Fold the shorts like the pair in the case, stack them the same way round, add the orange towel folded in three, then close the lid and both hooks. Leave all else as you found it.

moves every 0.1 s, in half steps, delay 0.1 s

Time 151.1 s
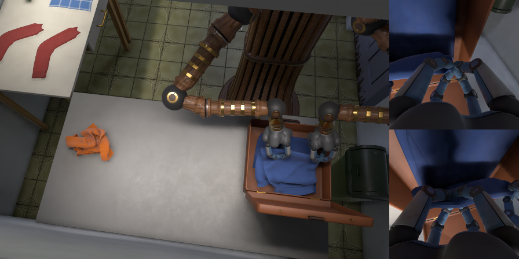C571 R592842342522586455554451432008t500486674i512494673m501514675r489507673e474785390 L637837336514589456581515557004t500511677i515499677m497487675r492500675e726744355

R503520538 L507520540
R502520536502498501500 L505520535
R502520536 L506520533e494514498
R501518533503500499500 L504518530
R502516531 L505516528503500499500
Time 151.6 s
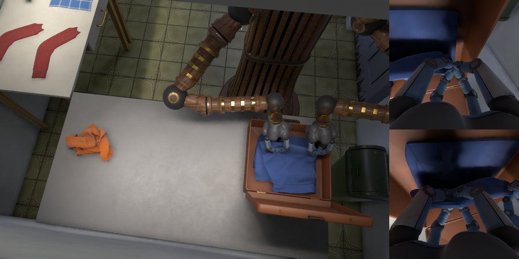C571 R594849352522587456554451432008t500486674i512494673m501514675r489507673e475791394 L638843346514589456581515557004t500511677i515499677m497487675r492500675e725751355

R502514527 L503514528
R502514525 L505514524
R502512520 L504514521
R500510520 L503512519
R499510517 L503510514
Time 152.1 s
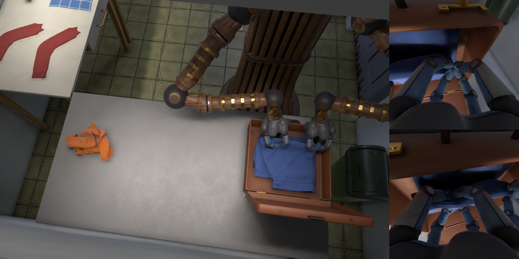C571 R594852358523587456554451431008t500486674i512494673m501514675r489507673e475794395 L639846351514589457581515557004t500511677i515499677m497487675r492500675e725754356

R499508513 L503506512
R501504509 L503504508
R499500506
L501500503
hold
